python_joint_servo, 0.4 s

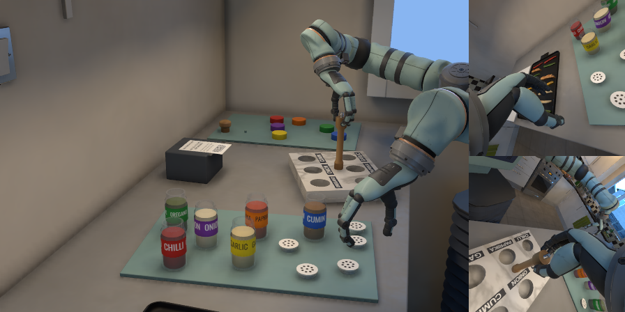R joints 85 87 -48 107 159 -93 -20, 461 -229 161, 0 0 -100, -2 100 0, 28, tips 12 19 105, 20 59 106, 5 59 105. L joints 107 63 -79 76 101 -76 62, 697 240 138, 0 0 -100, -100 0 0, 55, tips 12 -5 104, 20 -73 106, 5 -73 105. Torso joints 153. Base. Camera 1140 850 530, -33 -88 -35, -93 36 -1
right.servo_j([1.484, 1.513, -0.843, 1.861, 2.771, -1.630, -0.341])
right.gripper.move(0.028)
right.move_thumb(0.012, 0.019, 0.105)
right.move_index(0.020, 0.059, 0.106)
right.move_middle(0.005, 0.059, 0.105)
left.servo_j([1.876, 1.106, -1.379, 1.327, 1.766, -1.331, 1.089])
left.gripper.move(0.055)
left.move_thumb(0.012, -0.005, 0.104)
left.move_index(0.020, -0.073, 0.106)
left.move_middle(0.005, -0.073, 0.105)
torso.move(0.153)
base.move(0.000, 0.000, 0.000)

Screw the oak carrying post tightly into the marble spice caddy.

right.servo_j([1.480, 1.517, -0.843, 1.866, 2.765, -1.621, -0.337])
right.gripper.move(0.025)
right.move_thumb(0.012, 0.021, 0.105)
right.move_index(0.020, 0.056, 0.106)
right.move_middle(0.005, 0.057, 0.105)
left.servo_j([1.876, 1.106, -1.379, 1.328, 1.766, -1.332, 1.090])
left.move_index(0.020, -0.073, 0.105)
left.move_middle(0.005, -0.074, 0.105)
